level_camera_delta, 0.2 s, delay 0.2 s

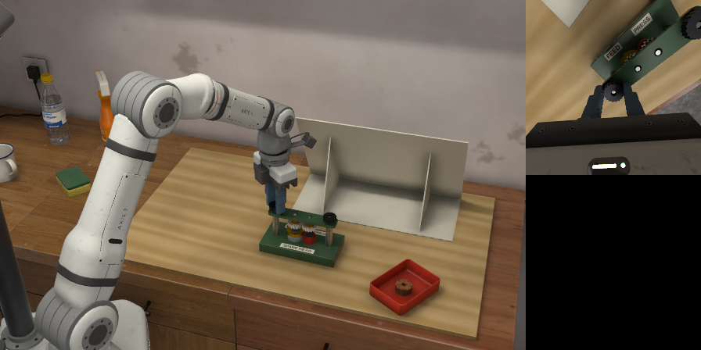R 6 954 1326, 0 100 1, 53 0 -85, 30. Base. Camera 1077, -1 55 83, 100 2 0

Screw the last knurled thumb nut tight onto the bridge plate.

R500500500500519500492 B500500500
